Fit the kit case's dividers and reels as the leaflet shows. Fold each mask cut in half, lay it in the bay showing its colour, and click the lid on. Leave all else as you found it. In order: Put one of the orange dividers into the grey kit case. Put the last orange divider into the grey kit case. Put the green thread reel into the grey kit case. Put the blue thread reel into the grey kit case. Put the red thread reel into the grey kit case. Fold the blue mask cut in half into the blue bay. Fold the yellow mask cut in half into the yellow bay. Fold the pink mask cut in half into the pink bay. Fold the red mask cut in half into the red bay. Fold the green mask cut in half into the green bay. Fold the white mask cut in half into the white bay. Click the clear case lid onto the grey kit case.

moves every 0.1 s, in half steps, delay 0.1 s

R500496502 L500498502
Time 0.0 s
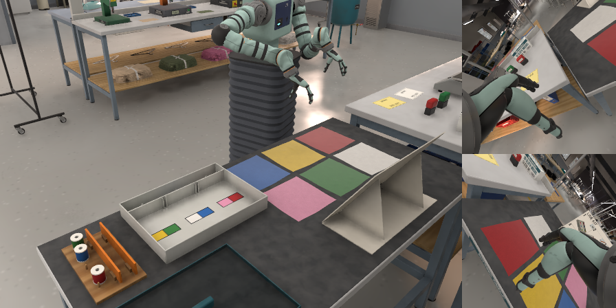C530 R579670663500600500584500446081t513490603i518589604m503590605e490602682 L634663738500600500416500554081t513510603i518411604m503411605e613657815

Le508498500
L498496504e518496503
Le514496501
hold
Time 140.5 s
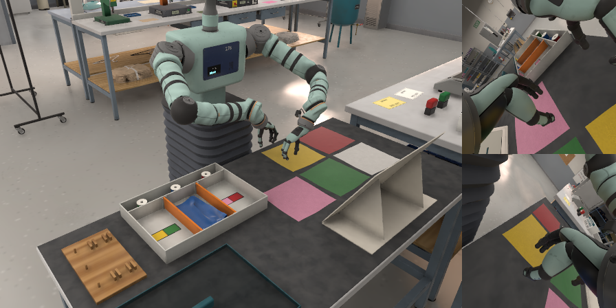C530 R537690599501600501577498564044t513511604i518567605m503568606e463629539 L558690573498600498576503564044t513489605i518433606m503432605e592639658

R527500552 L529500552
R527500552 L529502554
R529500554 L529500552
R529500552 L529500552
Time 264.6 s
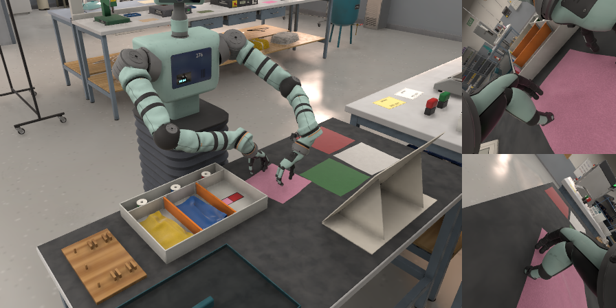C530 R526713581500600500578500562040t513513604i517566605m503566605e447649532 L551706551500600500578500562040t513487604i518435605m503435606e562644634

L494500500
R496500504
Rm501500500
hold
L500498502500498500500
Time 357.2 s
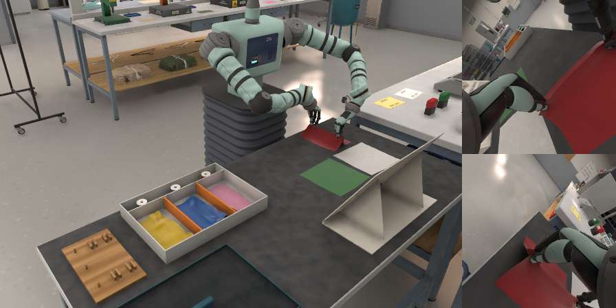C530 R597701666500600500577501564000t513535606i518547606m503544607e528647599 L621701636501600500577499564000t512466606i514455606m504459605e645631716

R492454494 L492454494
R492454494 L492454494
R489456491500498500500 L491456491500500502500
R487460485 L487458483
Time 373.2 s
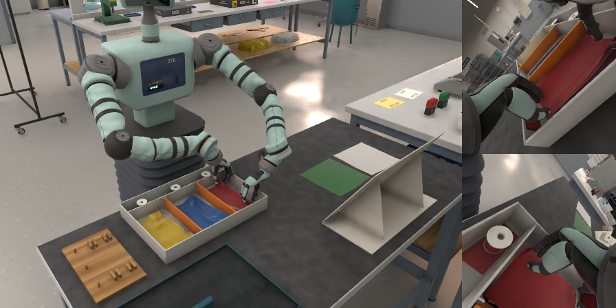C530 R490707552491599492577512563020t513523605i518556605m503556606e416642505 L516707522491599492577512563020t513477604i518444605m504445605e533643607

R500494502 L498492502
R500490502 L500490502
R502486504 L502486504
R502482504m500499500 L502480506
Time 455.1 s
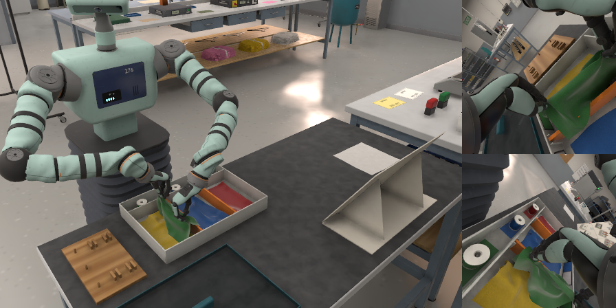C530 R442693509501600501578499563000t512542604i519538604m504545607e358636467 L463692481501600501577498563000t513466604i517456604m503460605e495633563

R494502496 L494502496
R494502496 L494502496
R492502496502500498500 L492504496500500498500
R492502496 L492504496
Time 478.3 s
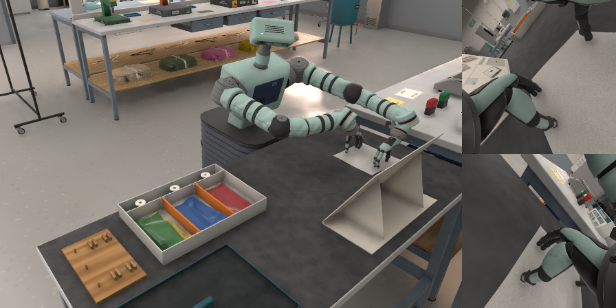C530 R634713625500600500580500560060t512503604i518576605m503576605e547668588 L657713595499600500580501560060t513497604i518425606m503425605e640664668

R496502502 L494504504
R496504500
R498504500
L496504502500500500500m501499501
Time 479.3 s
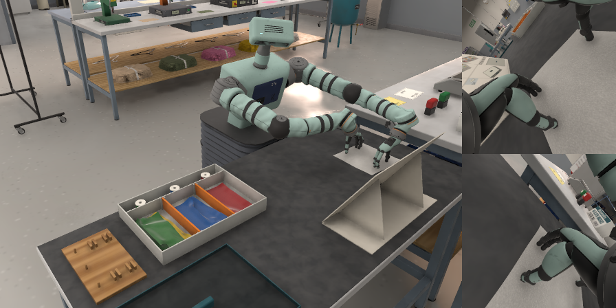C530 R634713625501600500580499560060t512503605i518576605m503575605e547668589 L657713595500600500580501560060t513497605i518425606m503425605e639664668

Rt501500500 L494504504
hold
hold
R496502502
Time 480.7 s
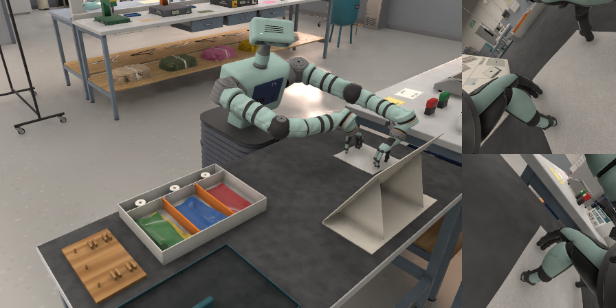C530 R634713625501600500580499560059t513504604i518575605m504575605e547668588 L657713595499600500580501560052t513495605i518432606m503430605e640665668

hold
hold
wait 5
Lt502488500i500510500m500511500
Lt503487500
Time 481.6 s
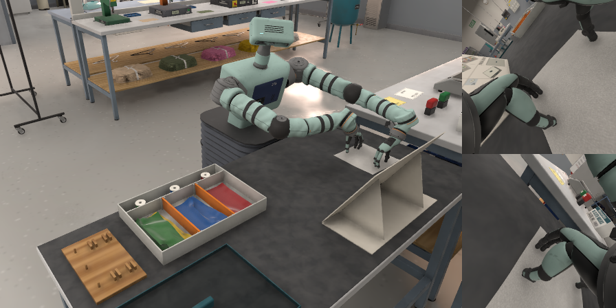C530 R635713625501600500580499560048t514509604i518567605m503573605e547668589 L657713595499600500580501560051t513494605i518432606m503430605e640665668

Lm500511500
hold
hold
hold
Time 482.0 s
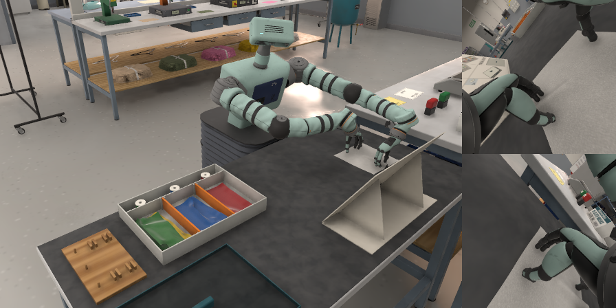C530 R635713625501600500580499560048t514509604i518567605m503572605e547668589 L657713595499600500580501560037t513489605i518437606m503442605e640665668

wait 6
Rt501510501i500491500m500489500
hold
Rm500489500
Rm500491500
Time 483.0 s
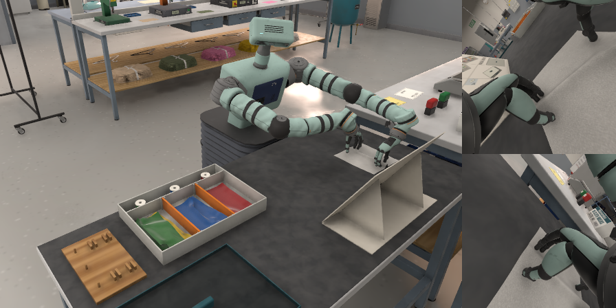C530 R634713625501600500580499560041t514510605i518561605m503566606e547668589 L657713595499600500580501560035t514488605i518438606m503443605e640665668

hold
hold
hold
hold
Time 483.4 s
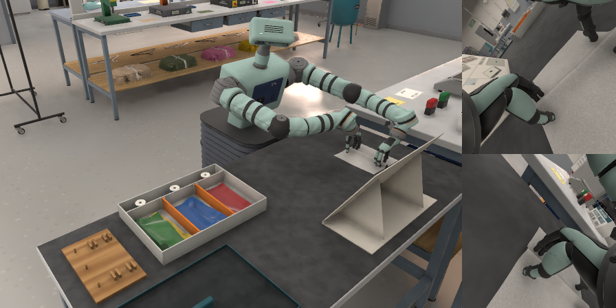C530 R634713625500600500580500560034t514512605i518558605m503559606e547668589 L657713595500600500580501560034t514487605i518439606m503443605e640665668

hold
R498504500500500502500
R500504500498500502500
R500504500498500502500
R498504500
hold
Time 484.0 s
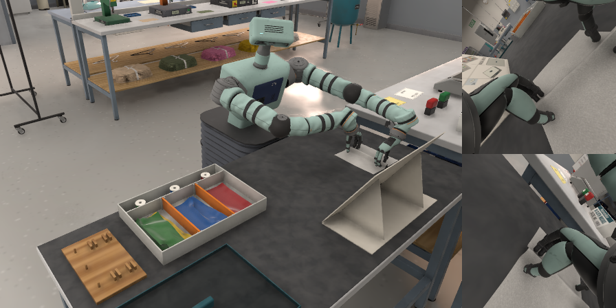C530 R634713625499600499580502560029t514516605i518558605m503558605e548667589 L657713595499600500580501560034t514487605i518439606m503443605e640665668

hold
Lt502488500i500508499m500504500
hold
hold
hold
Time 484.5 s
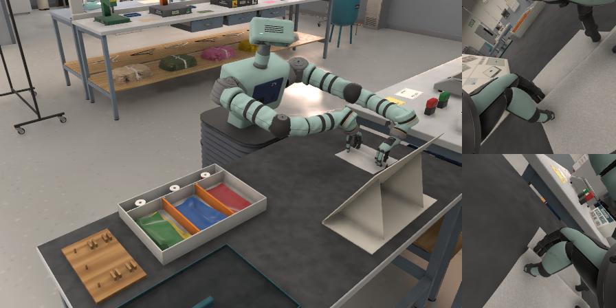C530 R634713625499600499580502560029t514517605i518557605m503558605e548667589 L657713595500600500580500560027t514485606i518445605m503446605e640664668

hold
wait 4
Rt501508499i500496500m500495500
hold
hold
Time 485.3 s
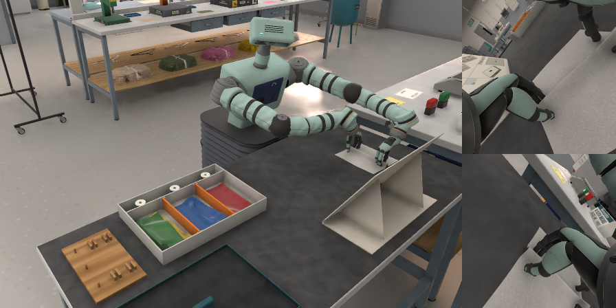C530 R635713625499600499580502560025t515519605i517556605m503557605e548667589 L657713595500600500580500560026t514484606i518446605m503446605e640664668

hold
Rt500502500
hold
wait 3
L492506500502500498500
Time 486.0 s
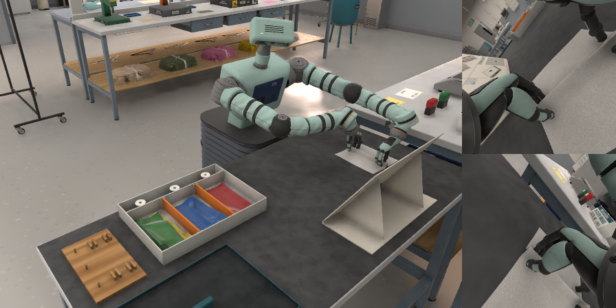C530 R635713625499600499580501560017t515525604i518554605m503556605e548667589 L657713595500600500580500560025t514484606i518446605m503446605e640664668

L492504500504500496500
hold
hold
L494502500500500500500
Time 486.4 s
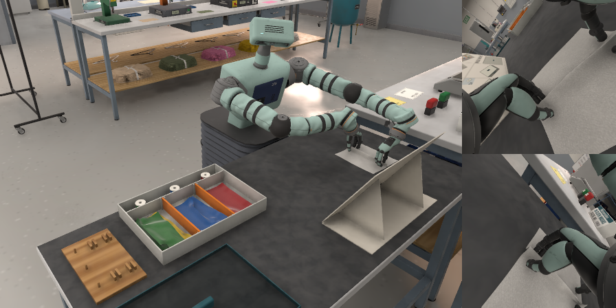C530 R635713625499600499580501560017t515525604i518554605m503556605e548667589 L657713595503600502580497560022t515481606i518447605m503447605e640664668

hold
hold
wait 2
Lt501490499i500505500m500505500
hold
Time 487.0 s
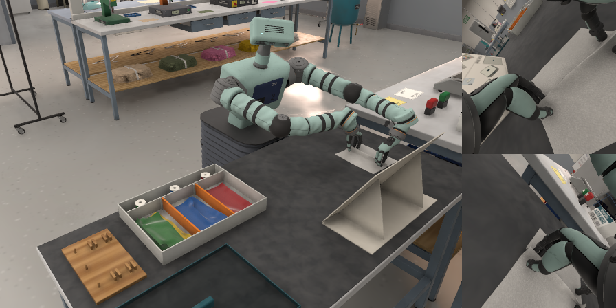C530 R635713625499600499580501560017t515525604i518553605m503556605e548667589 L657713595503600502580496560019t515479606i518447605m503447605e640664668

hold
Li500503500
hold
hold
L498504504
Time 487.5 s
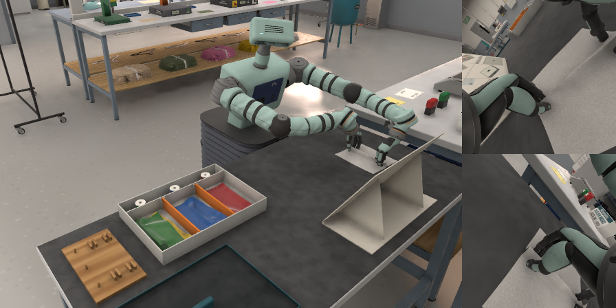C530 R635713625499600499580501560017t515525604i518553605m503556605e548667589 L657713594502600502580497560006t516469605i518450606m503452605e639664668

hold
hold
Rt500506500i500494500m501491500
hold
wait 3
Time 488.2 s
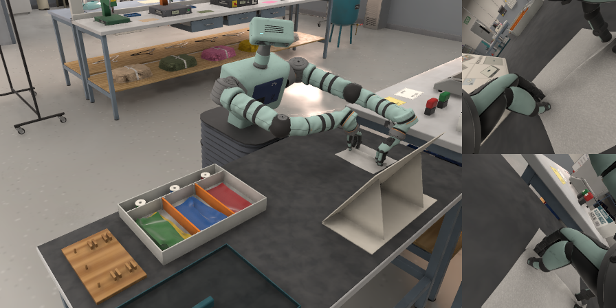C530 R635713625499600499580501560008t515530604i518548605m503553607e548667589 L657713595502600502580497560006t516469605i518450606m503452605e639664668

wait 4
Rt497504500i500496500m500497499 Lt496495500m500505501
hold
Rt498504500i500496500 Lt497495500m500505500
Rt499505500i500495500m500498499 Lt499494500m500501499
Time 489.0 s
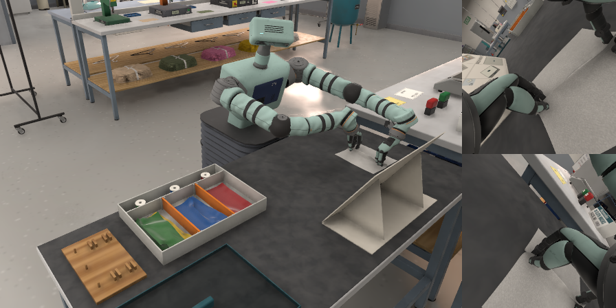C530 R635713625499600499580501560004t513533605i518545605m503553606e548667589 L657713594502600502580497560001t513466605i518451606m503454606e639664668

Rt500506500i500494499 Lt499493499m500501499
Lt500491497i500505498m500505498
Rt500508498i500495498m500498499 Lt501483494i499512496m501509497
Rt500514495i499488496m500494499 Lt502478490i499516494m501512496
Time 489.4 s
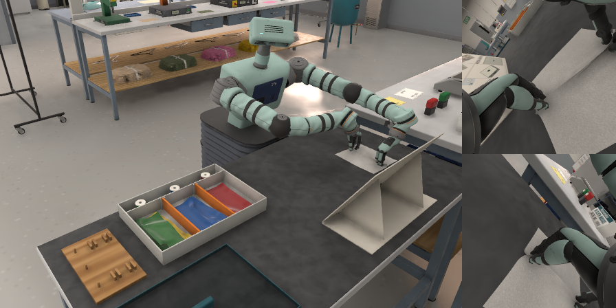C530 R634713625499600499580502560001t513535606i518545606m503551605e548667589 L657713595503600502580497560000t513464605i518452605m503455606e640664668

Rt501521492i498484494m500492498 Li499514495
Rt501524490i498482492m500492497 Lm500509496
hold
Rt502524490i497482492
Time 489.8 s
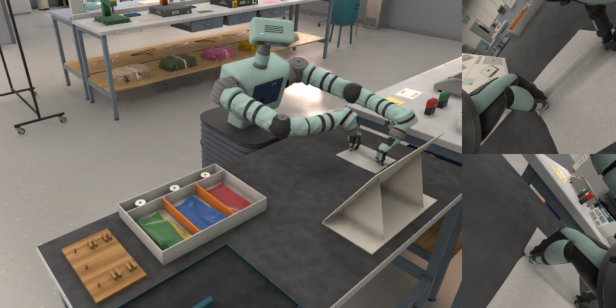C530 R634713625499600499580502560000t513536606i518545606m503546604e548667589 L657713595503600502580497560000t513464605i518455605m504458606e640664668

hold
hold
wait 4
R500498498 L496496502
R500490498 L496490502500500502500
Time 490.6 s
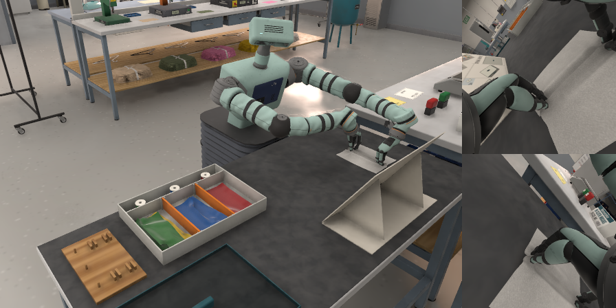C530 R634713625499600499580502560000t512536605i517545606m503546604e548667589 L657713595503600502580496560000t513464605i518455605m503459605e639664668

R498484498 L496484504498500502500
R496480500500500498500i499481492 L494478504
R496480502 L492478506498498502500
R496480502 L492482504
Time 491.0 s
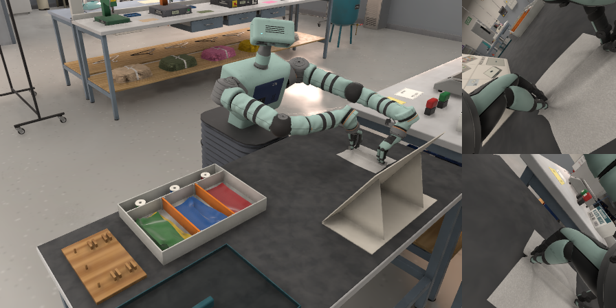C530 R635710625499600499580501560000t512536605i517545606m503546604e548666589 L657710595502600501580498560000t513464605i518455605m503459605e641663669

R498482500 L496484504
R498484498 L496482502
R496482500502502498500 L494482502498500502500
R496482500 L494482504
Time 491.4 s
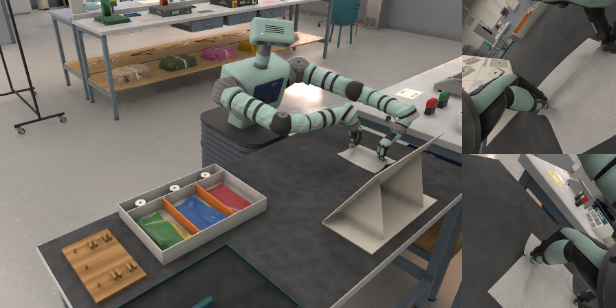C530 R635707625499600499580501560000t511537605i518544606m503546604e548664588 L657707595501600501579499561000t513464605i518455605m503458605e642662670

R498488500 L496488504
hold
hold
hold
L494496502
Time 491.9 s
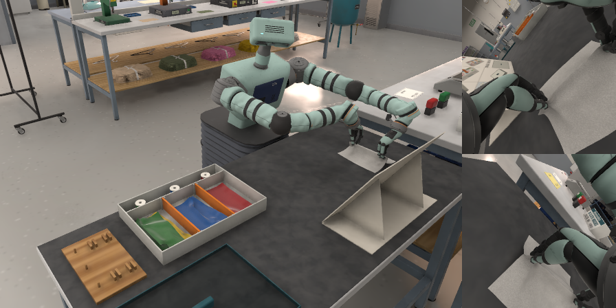C530 R635705625500600500580500560000t511537605i518544606m503546604e547663588 L657705595500600500579500561000t513464605i518455605m503459605e642662671

hold
hold
hold
hold
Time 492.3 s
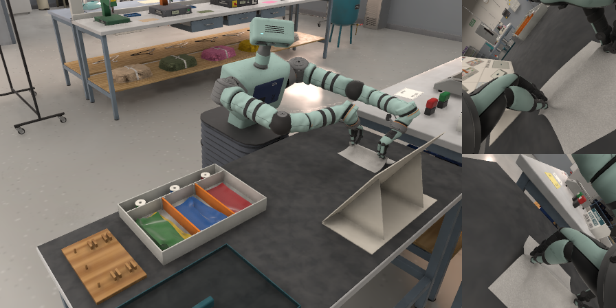C530 R635705625500600500580500560000t511537605i518544606m503546604e547663588 L657705595500600500579500561000t513464605i518455605m503459605e642662671

hold
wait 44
R496486500 L496484504
R494474502 L494474504
R494468502 L494470504
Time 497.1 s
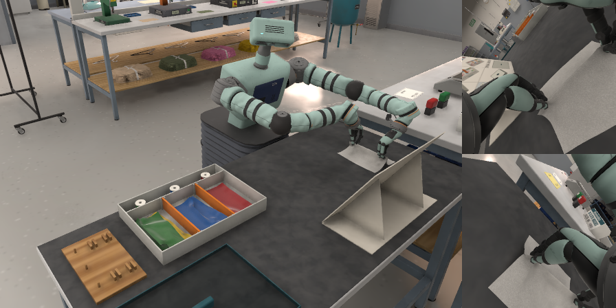C530 R635705625500600500580500560000t511537605i518544606m503546604e547663588 L657704595500600500579500561000t513464605i518455605m503459605e642661671

R494470502500498500500 L494468504
R496470502 L494468504
R496470502 L494470504500502500500
R496470502 L496470502
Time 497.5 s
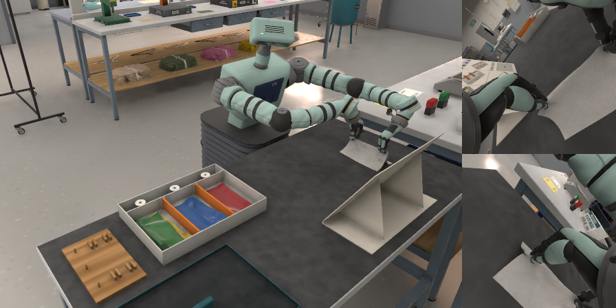C530 R634698625500600500580500560000t511537605i518544606m503546604e548659587 L656698595500600500579500561000t513464605i518455605m503459605e643659672

R494470502 L494470502
R492470500 L490470505
R490470503 L490470505
R484468505 L484470505
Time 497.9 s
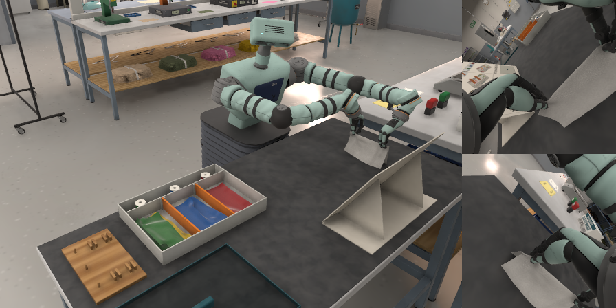C530 R634692625500600500580500560000t511537605i518544606m503546604e547656586 L656692596500600500580500560000t513464605i518455605m503459605e644656672

R480468503 L478468505
R476470503 L476468507
R472470506500498500500 L474468508
R472470504 L472470506e504486508
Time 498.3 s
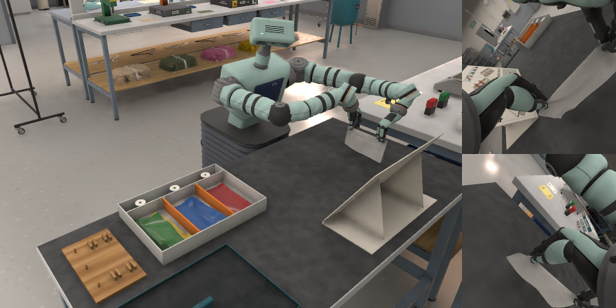C530 R630686626500600500580500560000t511537605i518544606m503546604e545652584 L652686596500600500580500560000t513464605i518455605m503459605e646654675

R472470504 L472470506
R470470504 L470472506500498502500
R468472504 L468472506
R462478504 L464478506
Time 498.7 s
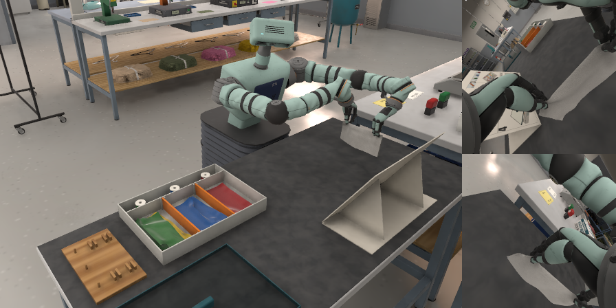C530 R624680626500600499579500561000t511537605i518544606m503546604e542649581 L647680597500600500579500561000t513464605i518455605m503459605e648651678

R458484505 L458482507500500500500
R456488503502498500500 L454486505
R452488503 L454488503500498500500
R450490503500498502500 L454490503
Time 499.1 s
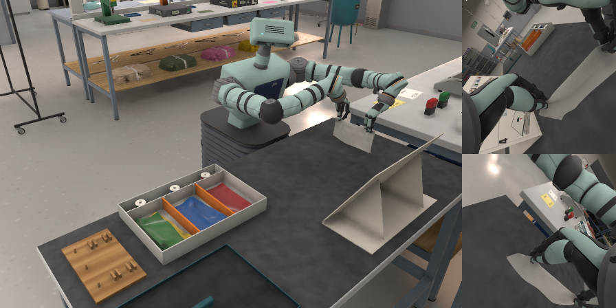C530 R616677627501600500579499561000t511537605i518544606m503546604e536647576 L638676598500600500579500561000t513464605i518455605m503459605e649650680

R452490503 L452490505
R452488503 L452488505
R452488503 L452488505
R452490503500498500500 L452488505500498502500
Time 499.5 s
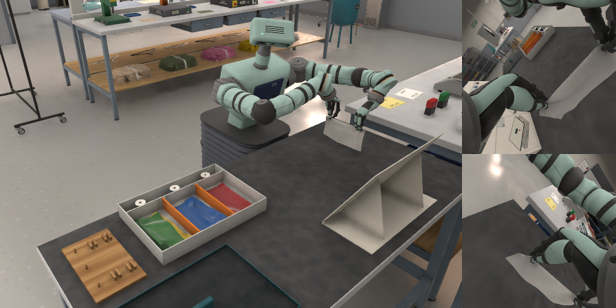C530 R605675627500600500578500562000t511537605i518544606m503546604e528645572 L628675599500600500579500562000t513464605i518455605m503458605e649650681

R452490503 L454488505
R452490503500498502500 L454490503
R454490503 L454490503500500500500
R454488503 L452488505
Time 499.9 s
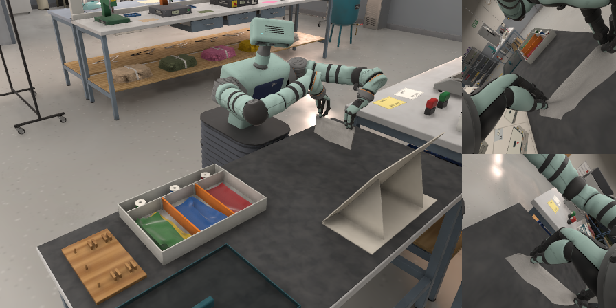C530 R595673628501600500578500563000t511537605i518544606m503546604e521643568 L618673599500600500578500563000t513464605i518455605m503459605e649649681

R456490503 L456490505500498500500
R472494502 L474494504
R490496503500498502500 L490496503
hold
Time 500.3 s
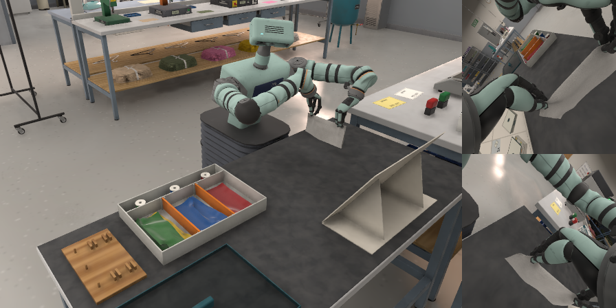C530 R586672628500600500578500563000t511537605i518544606m503546604e514642566 L610671599500600500577500563000t513464605i518455605m503459605e648648679

hold
hold
hold
L500496502
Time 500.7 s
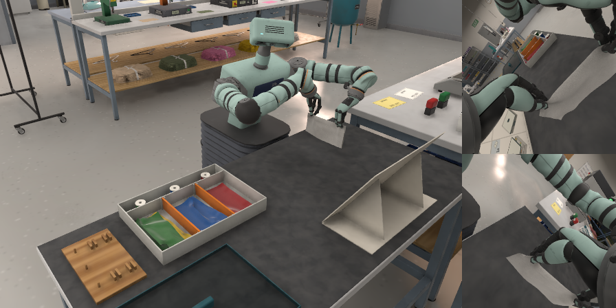C530 R586672628500600500577500564000t511537605i518544606m503546604e514641567 L610672599500600500577500563000t513464605i518455605m503459605e648648679

hold
R500498502
hold
hold
hold
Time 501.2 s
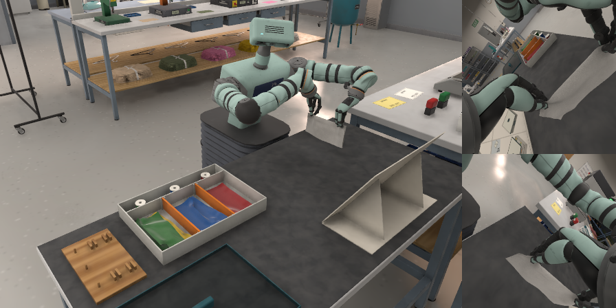C530 R586672628500600500577500564000t511537605i518544606m503546604e515641567 L610671599500600500577500563000t513464605i518455605m503459605e648648679

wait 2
B500496500
B500490500
B499483500
B499475500
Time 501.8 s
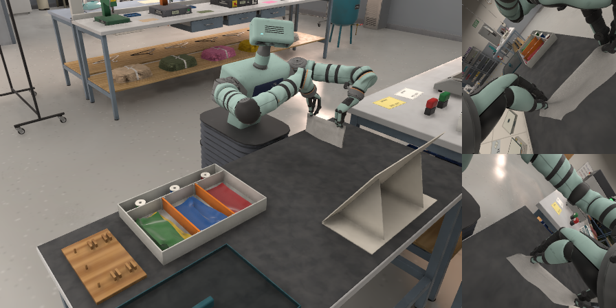C530 R586672627499600500577501564000t511537605i518544606m503546604e513641565 L609671599499600500577500563000t513464605i518455605m503459605e647648678

R492496498 B500468500
B500462500
L498498498 B499456500
B499451501
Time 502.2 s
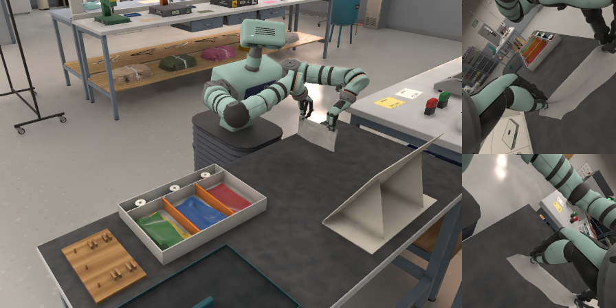C530 R574672618499600500577501564000t511537605i518544606m503546604e502641556 L598671590500600500577500563000t513464605i518455605m503459605e636648669

R496496502500500498500 B499446501
B499442500
B499438500
R496498498 B499434500
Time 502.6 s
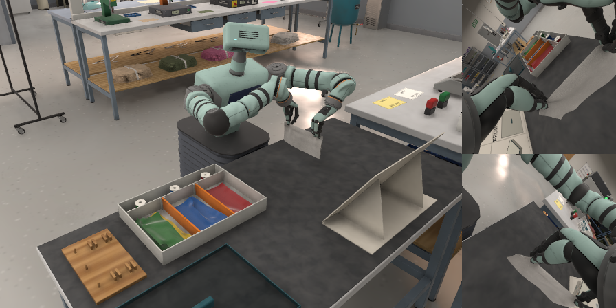C530 R556672603500600500577500564000t511537605i518544606m503546604e484641541 L580671575500600500577500563000t513464605i518455605m503459605e618648654

B499432500
B499431500
B499430500
B499429501
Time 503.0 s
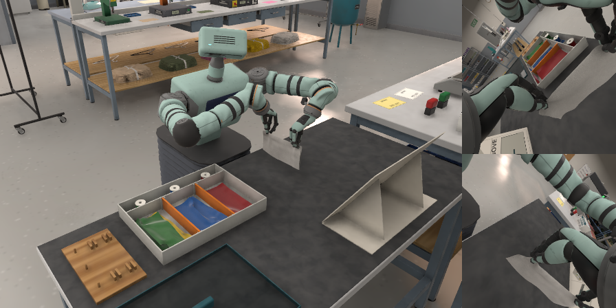C530 R533672584500600500577500564000t511537605i518544606m503546604e461642522 L557671555500600500577500564000t513464605i518455605m503459605e595648635

B499430501
B499432500
B499434500
B499438500
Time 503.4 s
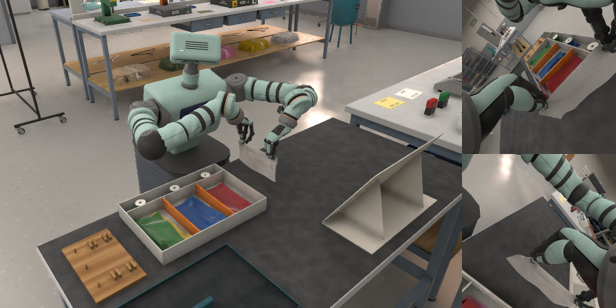C530 R509672564500600500577500564000t511537605i518544606m503546604e438642502 L533671535500600500577500564000t513464605i518455605m503459605e571648615

B499441500
B499445500
B499450501
B499455501
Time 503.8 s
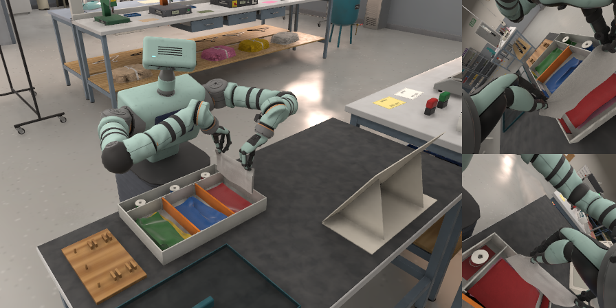C530 R489672547500600500577500564000t511537605i518544606m503546604e417642485 L512671518500600500577500564000t513464605i518455605m503459605e551648598

B499461500
B500468500
B500475500
B500481500
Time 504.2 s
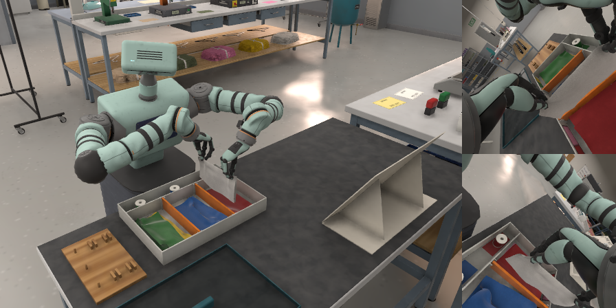C530 R475672535500600500577500564000t511537605i518544606m503546604e404642474 L499671507500600500577500564000t513464605i518455605m503459605e537648587

B500488500
hold
hold
hold
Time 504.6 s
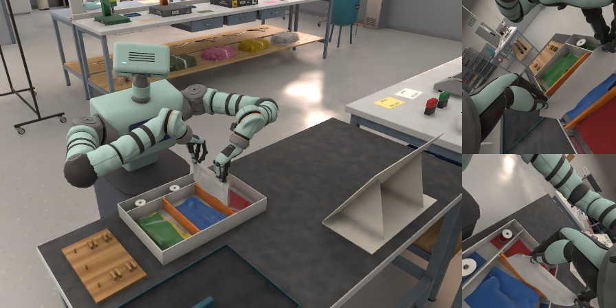C530 R471672531500600500577500564000t511537605i518544606m503546604e400642470 L494671503500600500577500564000t513464605i518455605m503459605e533648584

hold
hold
hold
hold
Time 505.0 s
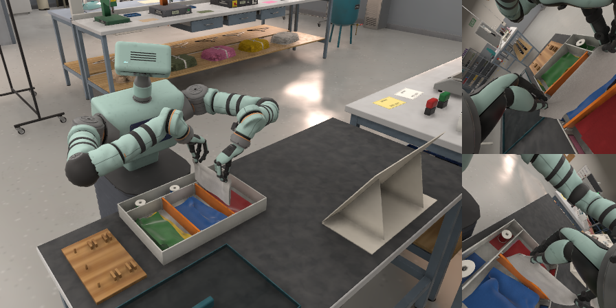C530 R471672532500600500577500564000t511537605i518544606m503546604e400642470 L495671503500600500577500564000t513464605i518455605m503459605e533648584

hold
hold
hold
hold
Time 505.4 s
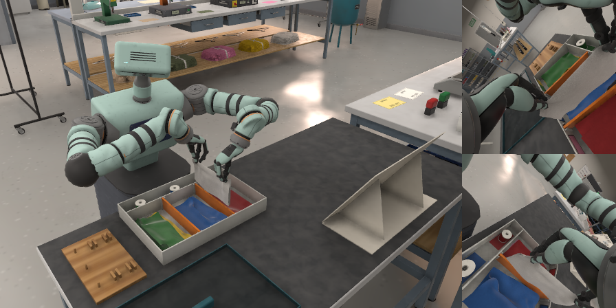C530 R471672532500600500577500564000t511537605i518544606m503546604e400642470 L495671503500600500577500564000t513464605i518455605m503459605e533648584

hold
hold
R496508502 L496508502
R494520502 L494520502
